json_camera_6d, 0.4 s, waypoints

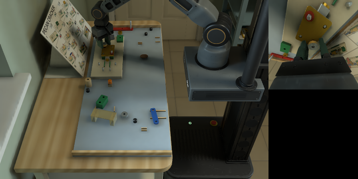R -154 -236 1598, 2 72 70, -76 47 -45, 35. Base. Camera 1025, -2 -72 -70
{"arm": {"position": [-0.154, -0.236, 1.598], "rotation": [0.651, 0.517, -0.556, -0.759, 0.467, -0.454], "gripper": 0.035}, "base": [0.000, 0.000, 0.000]}

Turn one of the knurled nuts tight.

{"arm": {"position": [-0.155, -0.236, 1.598], "rotation": [0.675, 0.501, -0.542, -0.738, 0.481, -0.473], "gripper": 0.000}, "base": [0.000, 0.000, 0.000]}
